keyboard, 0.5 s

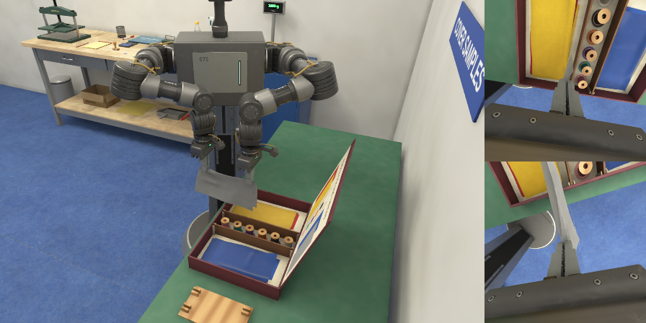R -138 747 1074, 0 100 1, -44 0 -90, 2. L 30 745 992, 0 100 0, -43 0 -90, 2. Base. Camera 1752, 0 56 83, 100 0 0

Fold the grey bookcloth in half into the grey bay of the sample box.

R> z2 B 72 0 -0.2
